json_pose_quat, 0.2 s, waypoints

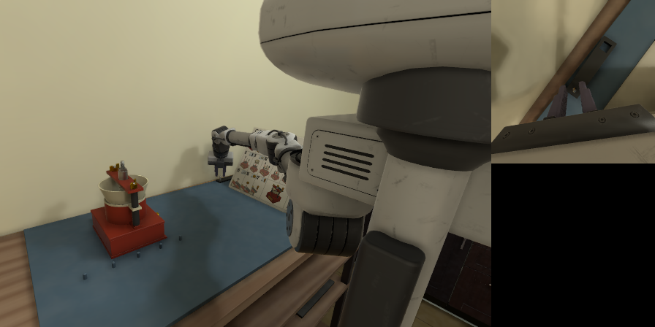R 927 -368 953, 30 -27 -91, -67 -74 0, 24. Base. Camera 89 358 1362, 65 -70 -30, -71 -70 7
{"arm": {"position": [0.927, -0.368, 0.953], "rotation": [0.076, 0.914, -0.349, 0.194], "gripper": 0.024}, "base": [0.000, 0.000, 0.000]}

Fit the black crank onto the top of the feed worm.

{"arm": {"position": [0.927, -0.368, 0.939], "rotation": [0.076, 0.913, -0.349, 0.195]}}
